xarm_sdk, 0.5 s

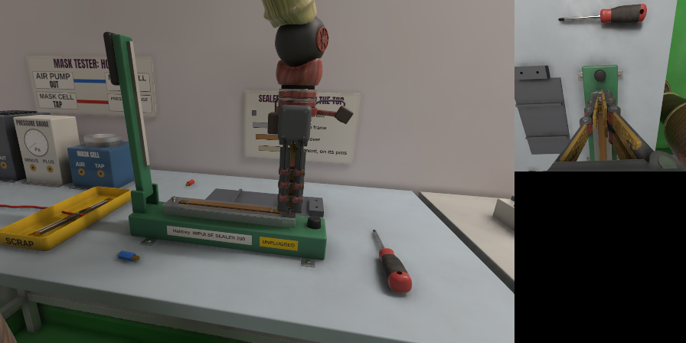R 452 -400 94, 1 0 -100, -98 22 -1, 6. Base. Camera -34 -313 296, 96 -4 -29, -4 -100 3
arm.set_servo_cartesian([451.9, -399.6, 94.1, -179.6, 0.1, -102.6])
arm.set_gripper_position(39)
base.move(0.0, 0.0, 0.0)

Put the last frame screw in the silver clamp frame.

arm.set_servo_cartesian([451.4, -399.1, 94.2, -179.7, 0.2, -102.6])
arm.set_gripper_position(123)
base.move(-0.1, 0.0, 0.0)
